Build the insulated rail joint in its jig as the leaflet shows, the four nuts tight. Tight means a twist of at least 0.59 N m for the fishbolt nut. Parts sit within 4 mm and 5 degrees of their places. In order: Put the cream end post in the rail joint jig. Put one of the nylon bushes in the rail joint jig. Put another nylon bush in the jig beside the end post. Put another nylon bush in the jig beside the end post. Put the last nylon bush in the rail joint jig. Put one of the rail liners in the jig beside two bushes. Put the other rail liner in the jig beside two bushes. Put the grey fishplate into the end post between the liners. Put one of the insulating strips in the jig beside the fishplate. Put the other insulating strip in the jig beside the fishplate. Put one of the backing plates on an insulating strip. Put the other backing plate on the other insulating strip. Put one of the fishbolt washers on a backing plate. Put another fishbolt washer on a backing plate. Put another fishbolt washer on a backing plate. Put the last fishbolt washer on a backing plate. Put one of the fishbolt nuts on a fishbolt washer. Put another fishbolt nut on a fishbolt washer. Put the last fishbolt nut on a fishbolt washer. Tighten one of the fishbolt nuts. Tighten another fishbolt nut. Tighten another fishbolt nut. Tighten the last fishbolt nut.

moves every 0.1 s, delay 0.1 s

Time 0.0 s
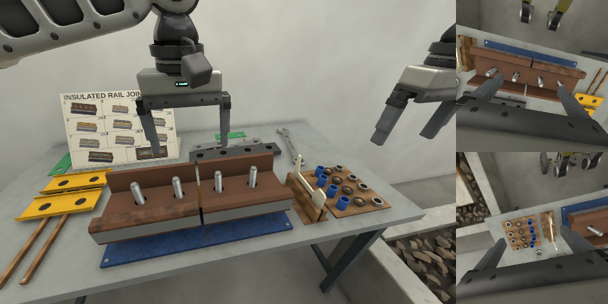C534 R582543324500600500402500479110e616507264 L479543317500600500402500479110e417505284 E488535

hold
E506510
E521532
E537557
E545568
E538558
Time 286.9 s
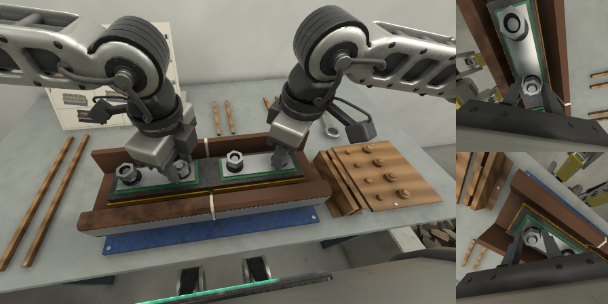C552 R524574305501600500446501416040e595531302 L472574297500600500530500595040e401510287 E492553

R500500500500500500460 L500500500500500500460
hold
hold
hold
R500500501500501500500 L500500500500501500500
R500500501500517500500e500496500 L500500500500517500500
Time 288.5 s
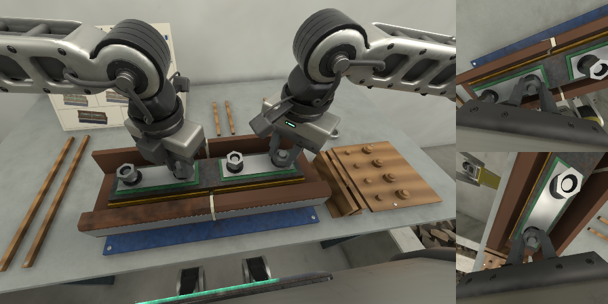C552 R524575304500600500431500572029e595531302 L472575297500600500586500449029e401516288 E492553

R501500501501556500500 L500500500501555500500
R501500501501556499500e502496500 L499500500500555500500
R501500500501555499500 L499500500500554500500
R501500500501555499500 L499500500501554500500
R501500500501556499500 L499500500501555500500
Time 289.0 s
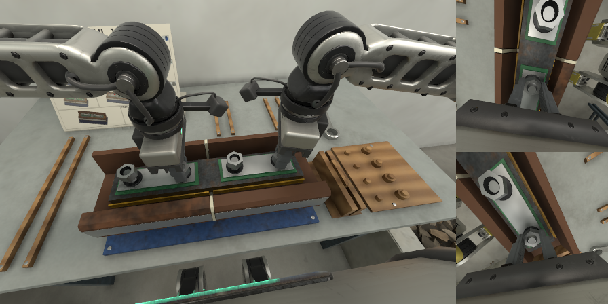C552 R524575305500600500526500596029e595530302 L472576297501600500500500400029e400518288 E492553

R501500500501555499500 L499500500501555500500
R501500500500554499500e499496501 L499500500501554500500
R501500500500555499500 L500500500501554500500e501501500
R501500500500555499500 L500500501501555500500
R501500500500552499500 L500500501501553500500
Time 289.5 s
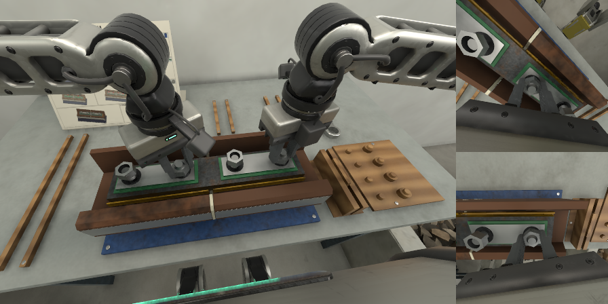C552 R524574305500600500597500526029e596528302 L472575297501600499414500448029e400520288 E492553

R501500500500549499500 L500500501501549500500
R501500500500545499500 L500500501501545500500
R501500500500541499500 L500500501501541500500
R501500500500536499500 L500500501501536500500e500499500
R501500500500531499500 L500500500501531499500
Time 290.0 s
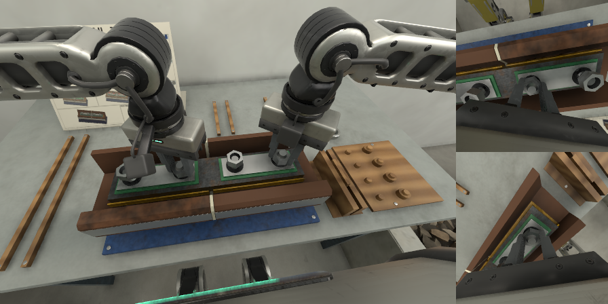C552 R524575305500600500583500445029e596528302 L472575297500600499405500531029e401522289 E492553

R500500500500525499500 L500500500501525499500
R500500500500521500500 L500500500501520500500
R500500500500515500500 L500500500500514500500
L500500500500508500500
hold
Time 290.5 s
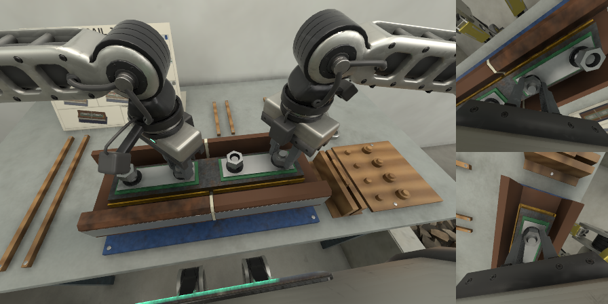C552 R524575305500600500560500420031e596528302 L472575297501600500420500560031e400522288 E492553

hold
R501500500500503500512 L499500500500503500512
hold
hold
hold
